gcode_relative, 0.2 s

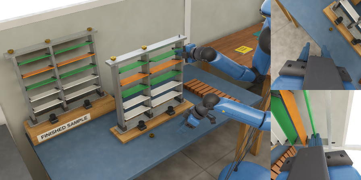R 546 -139 425, 84 -47 -26, 22 -13 97, 4. L 413 233 204, 59 3 -81, 15 -99 7, 42. Base. Camera 117 1239 1074, 39 -76 -52, -90 -42 -7

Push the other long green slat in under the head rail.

T1 G91 G1 X13.6 Y-6.5 Z-4.5 A0.0 B0.2 C-0.5 S0.3
